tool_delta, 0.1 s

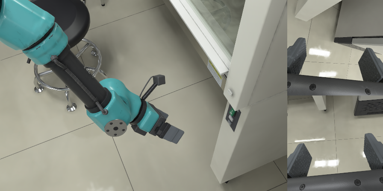R -251 660 85, 71 64 30, 43 -6 -90, 94. L 7 796 405, 73 67 -9, 37 -51 -78, 94. Camera 1444, -6 84 54, 100 8 0

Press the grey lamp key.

L494496486506493500500
